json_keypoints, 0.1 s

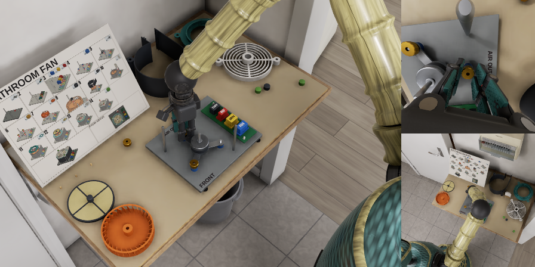R 690 -271 918, 0 0 -100, 80 -60 0, 26. Base. Camera 242 423 2008, 29 -52 -80, -87 -49 0
{"arm": {"points": [689.5, -271.3, 1037.9, 671.1, -257.0, 917.9, 708.2, -285.0, 917.9]}, "base": [0.0, 0.0, 0.000]}

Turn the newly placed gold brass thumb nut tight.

{"arm": {"points": [689.0, -270.8, 1037.6, 666.5, -266.0, 917.6, 712.3, -274.1, 917.7]}}
